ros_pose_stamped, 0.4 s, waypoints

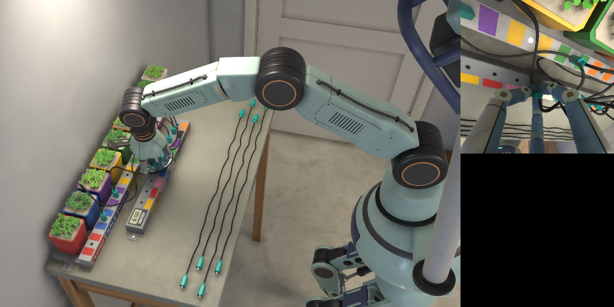R 620 24 908, 0 -15 -99, -15 -98 15, 7, tips 0 -10 146, 10 6 146, -11 6 146. Base. Camera 214 810 1909, 16 -65 -74, -97 -23 0
pose: {position: {x: 0.6196, y: 0.0237, z: 0.9080}, orientation: {x: 0.994, y: -0.074, z: 0.007, w: 0.077}}
gripper: {position: 0.0066}
thumb: {thumb_x: 0.0000, thumb_y: -0.0099, thumb_z: 0.1457}
index: {index_x: 0.0102, index_y: 0.0057, index_z: 0.1461}
middle: {middle_x: -0.0105, middle_y: 0.0062, middle_z: 0.1455}
base: {forward: 0.0000, left: 0.0000, turn_left: 0.000}

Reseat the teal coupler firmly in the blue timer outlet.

pose: {position: {x: 0.6198, y: 0.0236, z: 0.9027}, orientation: {x: 0.994, y: -0.074, z: 0.005, w: 0.077}}
gripper: {position: 0.0304}
thumb: {thumb_x: 0.0000, thumb_y: 0.0190, thumb_z: 0.1237}
index: {index_x: -0.0268, index_y: -0.0154, index_z: 0.1111}
middle: {middle_x: 0.0246, middle_y: -0.0138, middle_z: 0.1125}
